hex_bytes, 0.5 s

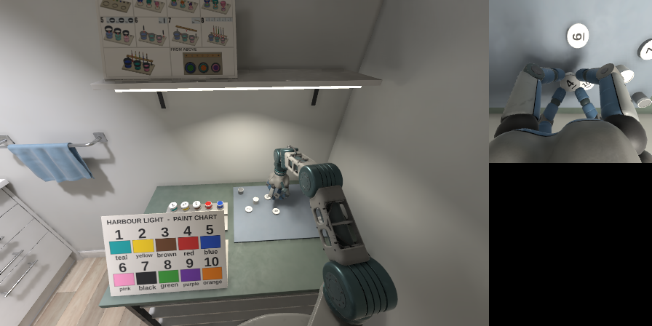R 175 700 671, 0 100 4, -75 -3 66, 34, tips 0 -27 157, 26 0 157, 0 26 157, -26 0 157. Base. Camera 1565, 0 59 81, 100 0 0

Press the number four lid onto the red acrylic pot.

B1AA667A27C97C67FAE22800800800800800800800800800800800800800800800
